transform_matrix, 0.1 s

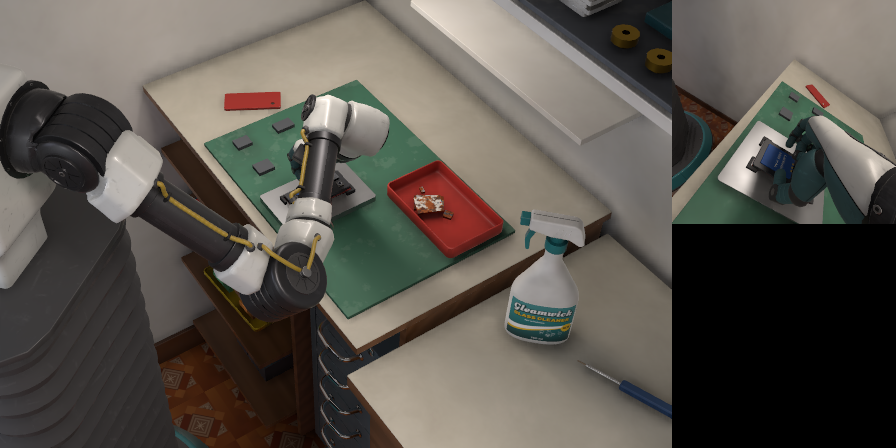R 395 -333 937, -12 7 -99, 59 81 -1, 21, tips 17 21 106, 17 72 108, 6 44 74, -10 40 66, -21 39 59. Base. Camera -760 -795 2172, 64 23 -73, 33 -94 -1
matrix: -0.797 0.593 -0.118 0.395 0.589 0.805 0.071 -0.333 0.137 -0.013 -0.990 0.937; gripper: 0.021; thumb: 0.017 0.021 0.106; index: 0.017 0.072 0.108; middle: 0.006 0.044 0.074; ring: -0.010 0.040 0.066; little: -0.021 0.039 0.059
base: 0.000 0.000 0.000

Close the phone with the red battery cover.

matrix: -0.792 0.600 -0.112 0.400 0.596 0.800 0.069 -0.329 0.131 -0.012 -0.991 0.938; gripper: 0.024; thumb: 0.016 0.017 0.108; index: 0.016 0.076 0.109
